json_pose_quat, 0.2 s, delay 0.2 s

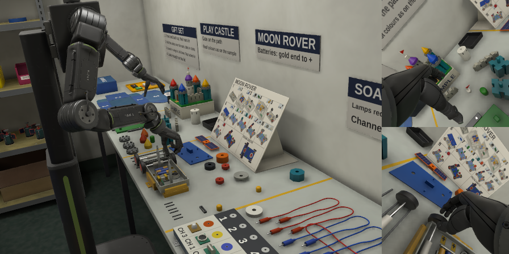R 300 -207 866, -7 0 -100, 100 -5 -7, 18, tips 12 24 105, 20 54 106, 5 54 105, -8 34 55, -18 33 49. L 410 357 962, 0 0 -100, -98 18 0, 81, tips 13 10 103, 18 -89 104, 3 -90 105, -11 -90 102, -24 -88 86. Base. Camera -78 -1470 1451, 33 88 -35, 92 -38 -9
{"right": {"position": [0.300, -0.207, 0.866], "rotation": [0.023, -0.723, -0.691, 0.026], "gripper": 0.018, "thumb": [0.012, 0.024, 0.105], "index": [0.020, 0.054, 0.106], "middle": [0.005, 0.054, 0.105], "ring": [-0.008, 0.034, 0.055], "little": [-0.018, 0.033, 0.049]}, "left": {"position": [0.410, 0.357, 0.962], "rotation": [0.003, 0.641, -0.768, 0.000], "gripper": 0.081, "thumb": [0.013, 0.010, 0.103], "index": [0.018, -0.089, 0.104], "middle": [0.003, -0.090, 0.105], "ring": [-0.011, -0.090, 0.102], "little": [-0.024, -0.088, 0.086]}, "base": [0.000, 0.000, 0.000]}

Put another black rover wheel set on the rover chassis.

{"right": {"position": [0.300, -0.139, 0.886], "rotation": [0.004, -0.713, -0.701, 0.007], "gripper": 0.024, "thumb": [0.012, 0.021, 0.105], "index": [0.020, 0.057, 0.106], "middle": [0.005, 0.057, 0.106]}}
